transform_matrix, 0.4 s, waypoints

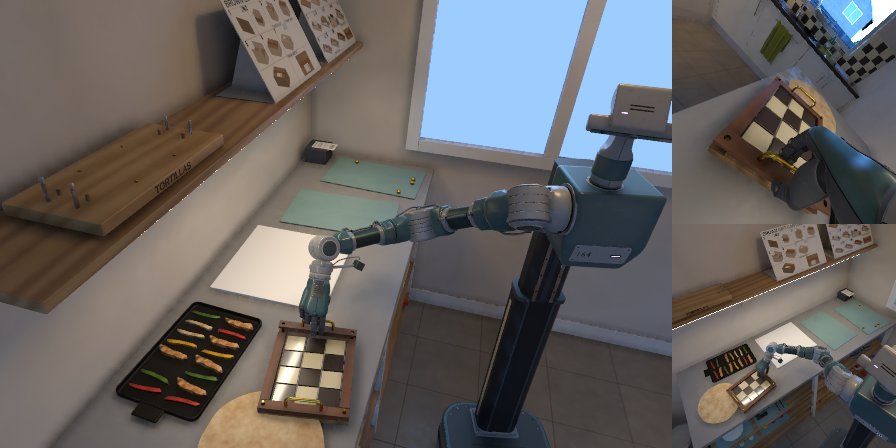R 134 -672 58, 0 -6 -100, 100 -5 0, 18, tips 14 29 124, 23 62 126, 6 63 125, -10 43 56, -22 41 51. Base. Camera 1097 -594 1009, -84 -4 -53, -6 100 3
matrix: 0.053 0.999 0.002 0.134 0.997 -0.053 -0.061 -0.672 -0.061 0.005 -0.998 0.058; gripper: 0.018; thumb: 0.014 0.029 0.124; index: 0.023 0.062 0.126; middle: 0.006 0.063 0.125; ring: -0.010 0.043 0.056; little: -0.022 0.041 0.051
base: 0.000 0.000 0.000

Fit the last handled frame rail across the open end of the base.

matrix: 0.054 0.999 0.001 0.134 0.998 -0.054 -0.036 -0.672 -0.035 0.003 -0.999 0.054; gripper: 0.003; thumb: 0.017 0.052 0.116; index: 0.022 0.049 0.121; middle: 0.006 0.053 0.121; little: -0.021 0.041 0.052
base: 0.000 0.000 -0.001
